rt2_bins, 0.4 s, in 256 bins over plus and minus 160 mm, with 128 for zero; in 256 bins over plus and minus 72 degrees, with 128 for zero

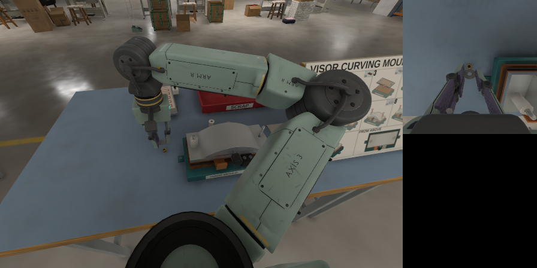R 565 56 912, 0 0 -100, 0 -100 0, 24. Base. Head -10 48. Camera 234 -14 1285, 66 -12 -74, -17 -98 0

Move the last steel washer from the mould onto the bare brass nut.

0 129 129 103 128 128 128 224 128 128 128 128 128
